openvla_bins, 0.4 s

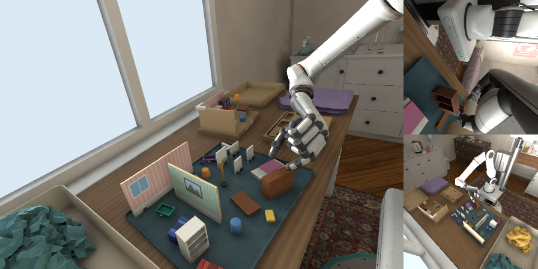R 226 67 587, -67 75 1, 45 41 -80, 24, tips 21 35 177, 22 98 178, 9 62 106, -14 57 94, -30 55 84. Base. Camera 486, -14 -87 -47

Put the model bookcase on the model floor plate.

129 129 129 125 134 124 45 128 128 128 128 128 128 128 128 128 128 128 128 128 128 128 128 128 128
